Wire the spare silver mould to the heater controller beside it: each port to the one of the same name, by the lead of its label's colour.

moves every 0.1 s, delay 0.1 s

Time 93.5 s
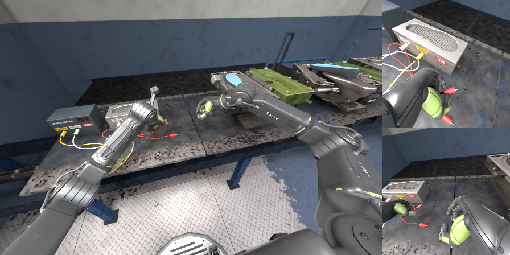C543 R506587361434574487490509599009t517530606i518565608m506543574r490540566l479540559e601570300 L465607369552576540583468454002t518466606i519443608m506455563r490458556l478459551e420592277

L494501498498493498500
L490502498496486497500
L487503498495481495500
L485503498495478494500e514491509
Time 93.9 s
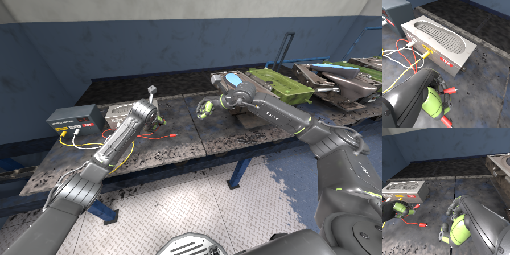C543 R506587361434574487490509599009t517530606i518565608m506543574r490540566l479540559e601570300 L462607369548576544587463468002t518466606i519443608m506455563r490458556l478459551e421592277

L484503498494477494500e515489510
L483502498494477494500
L484503498493477494500
L485503498494478494500
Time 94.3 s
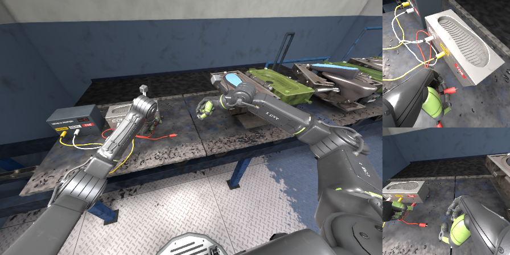C543 R506587361434574487490509599009t517530606i518565608m506543574r490540566l479540559e601570300 L455609369539576553588453502002t518466606i519443608m506455563r490458556l478459551e425590279

L486502499495480495500
L489502501496485496500
L492502503497490498500e512483509
L495501502e507483509
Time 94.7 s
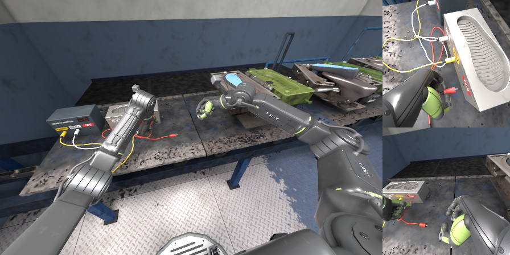C543 R506587361434574487490509599009t517530606i518565608m506543574r490540566l479540559e601570300 L450610370530577556582449527002t518466606i519443608m506455563r490458556l478459551e429587282

L497500501e505486507
L498500500
L499500499500500499500
hold
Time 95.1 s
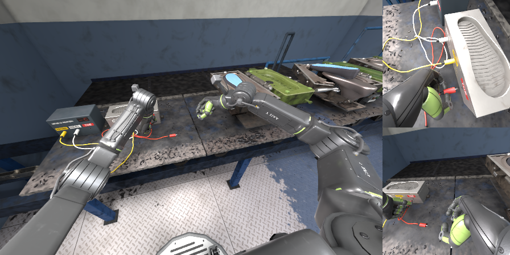C543 R506587361434574487490509599009t517530606i518565608m506543574r490540566l479540559e601570300 L448610371528578556580449531002t518466606i519443608m506455563r490458556l478459551e428584283

hold
hold
L500500500501501500500
L499500502e507488506
L498500503e507485507
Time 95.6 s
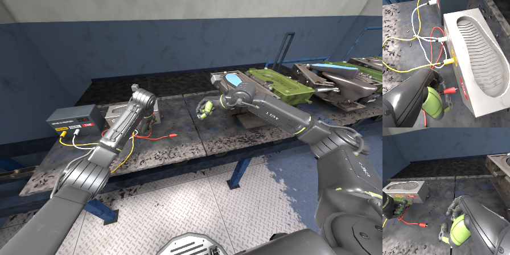C543 R506587361434574487490509599009t517530606i518565608m506543574r490540566l479540559e601570300 L449610372529578556580448530002t518466606i519443608m506455563r490458556l478459551e428584283

L497499503e509486507
L498500502e511487507
L498499502e511487507
L499500501e510487507
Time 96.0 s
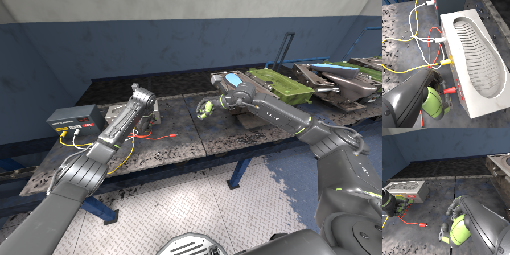C543 R506587361434574487490509599009t517530606i518565608m506543574r490540566l479540559e601570300 L448610374529578556580448530002t518466606i519443608m506455563r490458556l478459551e427580284

L498500501e510488506
hold
hold
hold
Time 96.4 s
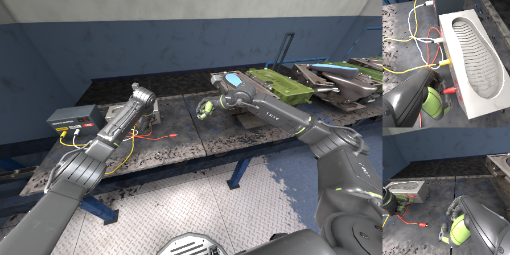C543 R506587361434574487490509599009t517530606i518565608m506543574r490540566l479540559e601570300 L448610375529578556580449530001t517466606i519443608m506455563r490458556l478459551e427578285

L499500499t502483490i503517489m500500501r500500501l500500501
L499500500t504476484i505522483
L499499501i505523483r500499500
L498499502t504476484e512488506
L498500503m500500499l501500499e512485507
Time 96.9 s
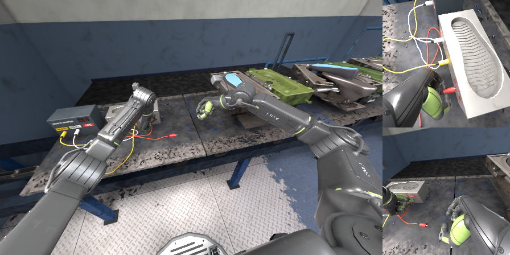C543 R506587361434574487490509599009t517530606i518565608m506543574r490540566l479540559e601570300 L448610376529578556580449530001t517465606i518443608m506455564r490457556l478459551e427578285

L497499504i506524482e513485507
L497499504e514486507
L497499503e514488506
L497499503e514487506
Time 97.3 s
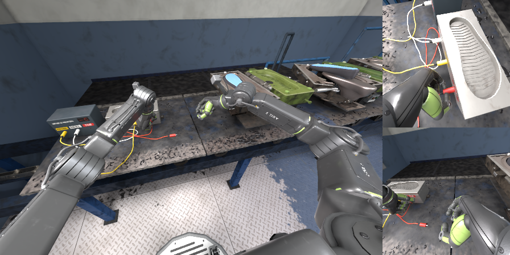C543 R506587361434574487490509599009t517530606i518565608m506543574r490540566l479540559e601570300 L448610377529578556580449530001t517465606i518442608m506455563r490457556l478459551e426575286

L498499503e514487506
hold
L498499502
hold
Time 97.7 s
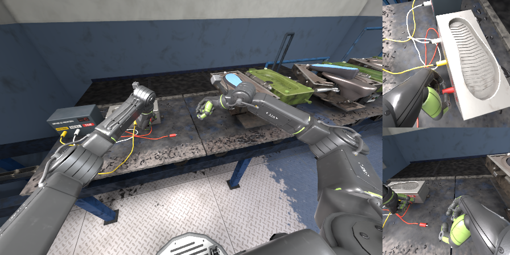C543 R506587362434574487490509599009t517530606i518565608m506543574r490540566l479540559e601570300 L447610378529578556580449530000t515464606i518442608m506455563r490457556l478459551e426573287

hold
L499499498
L500499495t504482490i504519487
Lt501493497i501507496
Lt499501499i500499500
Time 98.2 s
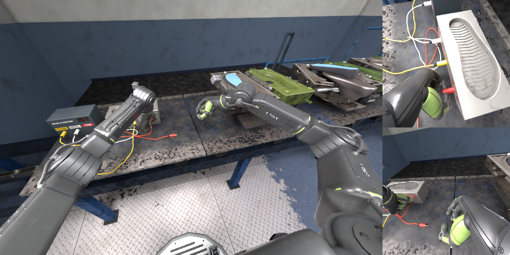C543 R506587361434574487490509599009t517530606i518565608m506543574r490540566l479540559e601570300 L447610377529577556580448530001t516465606i518443608m506455563r490457556l478459551e425573286

Lt499503500i499497500
Lt499505500i499495500
Lt501507501i499494499m500501505r500502503l500500503
Lt502503500m500502507r500501503l500501503
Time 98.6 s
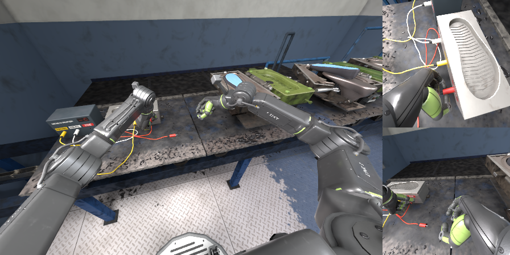C543 R506587361434574487490509599009t517530606i518565608m506543574r490540566l479540559e601570300 L447610377529577556580448530007t515469606i518438608m506455563r490457556l478459551e425573286

Lt502501500m500502508r500502507l501502506
L499500496i500501500m500500506r500500504l500501504
L499498495i500501500m500499505r500500504l500500503
L497495493r500500502l500500502
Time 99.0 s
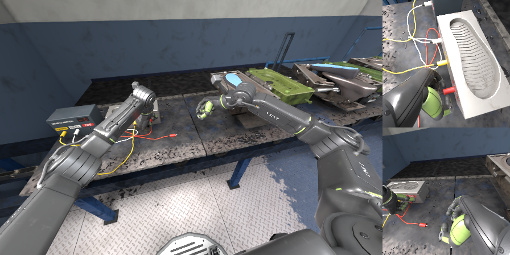C543 R506587361434574487490509599009t517530606i518565608m506543574r490540566l479540559e601570300 L447609376529577556580448530010t517471606i517435608m506457572r490459562l478460556e425573286

L497491490501502501500r500500502
L498489488502505501500i500499500
L501490487503511502500r500501501l501500501
L505492487504516504500r500501501
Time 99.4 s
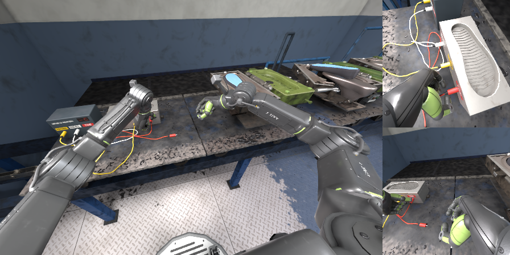C543 R506587361434574487490509599009t517530606i518565608m506543574r490540566l479540559e601570300 L447606374530577556582449526010t517471606i518435608m506457574r490459564l478460558e421574284

L509495488505520506500
L512498490506523507500r500500501l500501501
L513500490507524507500r500500501e492504495
L513500490507524506500e491502495
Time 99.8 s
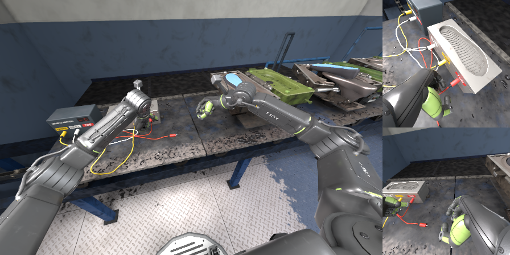C543 R506587361434574487490509599009t517530606i518565608m506543574r490540566l479540559e601570300 L451604369539576552589455498010t517471606i518434608m506456574r490460565l479461559e413577281

L513500490507524506500e493502496
L513499490507524506500e494502496
L513499491507525507500
L513499491507525507500
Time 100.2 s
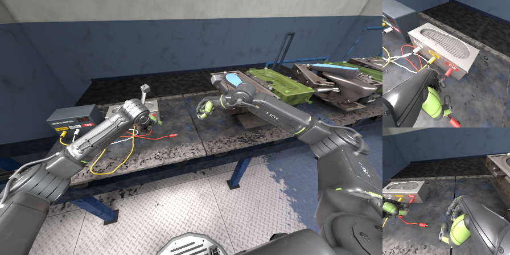C543 R506587361434574487490509599009t517530606i518565608m506543574r490540566l479540559e601570300 L458604365549576543586466461010t517471606i518434608m506456574r490460566l478461560e406579276

L514500491507524507500
L514499491506524506500
L514499491506525506500
L514500490507525506500e498497500
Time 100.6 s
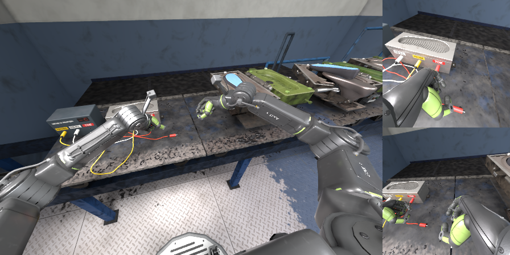C543 R506587361434574487490509599009t517530606i518565608m506543574r490540566l479540559e601570300 L464603361555578531568480430010t517471606i518434608m506456574r490460566l478461560e401580273

L513505490507524507500
L513509490507523506500
L512514491506520505500
L509516492505517504500
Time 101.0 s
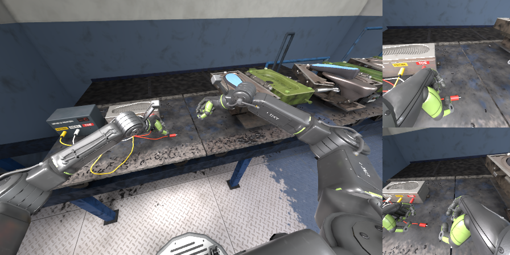C543 R506587361434574487490509599009t517530606i518565608m506543574r490540566l479540559e601570300 L471606357556581517536495407010t517471606i518434608m506456574r490460566l478461560e398580270

L506515493503512503500
L503510495502507502500
L501505497501503501500
L500502498
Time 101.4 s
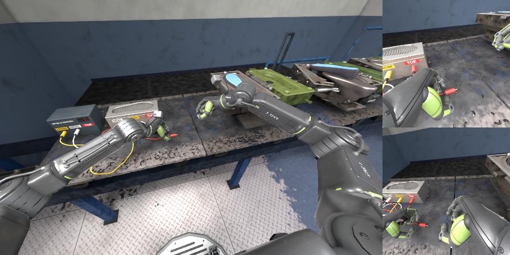C543 R506587361434574487490509599009t517530606i518565608m506543574r490540566l479540559e601570300 L474612355555583512520501402010t517471606i518434608m506456574r490460566l478461560e397582268

hold
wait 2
L500503501
L501507504
L502510506
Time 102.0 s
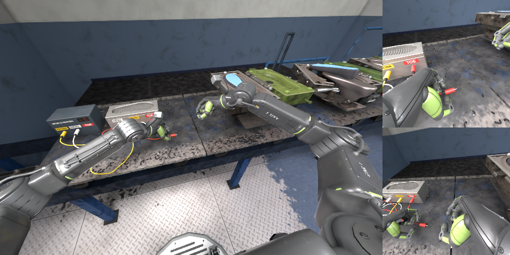C543 R506587361434574487490509599009t517530606i518565608m506543574r490540566l479540559e601570300 L474612355555583512520501402010t517471606i518434608m506456574r490460566l478461560e397582269

L502512506
L501512503
L500510500e510501507
L499508499
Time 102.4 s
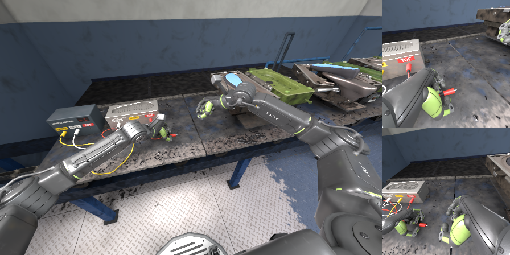C543 R506587361434574487490509599009t517530606i518565608m506543574r490540566l479540559e601570300 L475617358555583512520501402010t517471606i518434608m506456574r490460566l478461560e400584270

L499505499t501495500i501505500
hold
Li500505500
Li500505500
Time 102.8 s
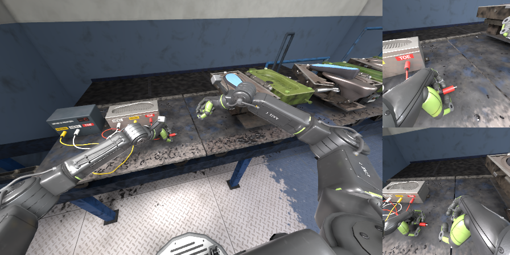C543 R506587361434574487490509599009t517530606i518565608m506543574r490540566l479540559e601570300 L475619358554583512520501402007t517469606i518437608m506456574r490460566l479461560e400584270

Li500501500
Lt499503500i500501499
Lt500498498i501505497m500500499r500500499l500499499
Lt501493496i502510495m500500497r500500497l501500497
